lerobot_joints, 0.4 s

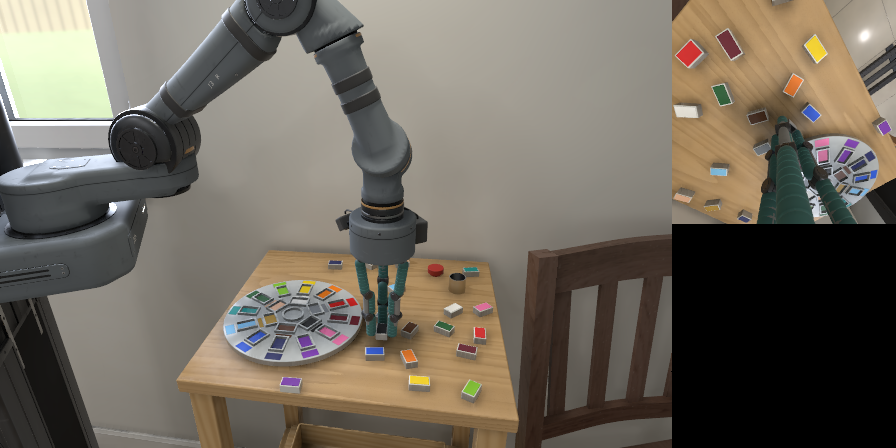R joints 0 25 43 114 -7 27 -9, 528 -144 27, 0 0 -100, -39 -92 0, 23. Torso joints 761. Base. Camera 307 -753 500, 22 89 -41, 97 -26 -4
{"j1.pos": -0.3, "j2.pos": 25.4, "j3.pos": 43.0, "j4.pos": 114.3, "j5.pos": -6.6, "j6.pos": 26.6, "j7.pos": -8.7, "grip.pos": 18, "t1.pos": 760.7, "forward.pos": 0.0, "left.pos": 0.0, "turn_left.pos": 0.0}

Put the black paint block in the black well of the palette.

{"j1.pos": -3.8, "j2.pos": 30.1, "j3.pos": 31.6, "j4.pos": 125.2, "j5.pos": -6.5, "j6.pos": 27.2, "j7.pos": 1.6, "grip.pos": 15, "t1.pos": 760.6, "forward.pos": 0.0, "left.pos": 0.0, "turn_left.pos": 0.0}
